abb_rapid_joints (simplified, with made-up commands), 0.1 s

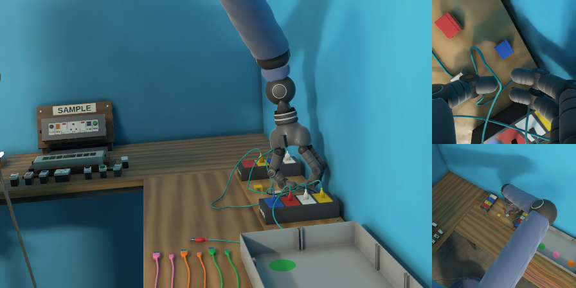R joints 91 13 -132 75 -54 2 -159, 892 -123 40, 12 -13 -98, 69 -70 18, 16, tips 0 -20 159, 15 18 160, -15 19 160. Torso joints 865. Base. Camera 340 -1481 537, 23 94 -24, 97 -25 -6
MoveAbsJ [91.5,12.9,-131.8,75.0,-53.6,1.5,-159.3], v10, fine, tool0;
g_MoveTo 16.3;
Set_thumb [0.0,-20.2,158.6];
Set_index [15.2,18.4,159.7];
Set_middle [-15.2,18.7,159.8];
Set_torso [864.7];
Set_base [0.0,0.0,0.0];

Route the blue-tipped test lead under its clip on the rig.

MoveAbsJ [92.9,14.0,-130.0,76.6,-55.5,3.1,-156.0], v200, fine, tool0;
g_MoveTo 16.9;
Set_thumb [0.0,-19.7,158.8];
Set_index [15.2,18.9,159.4];
Set_middle [-15.2,19.4,160.1];
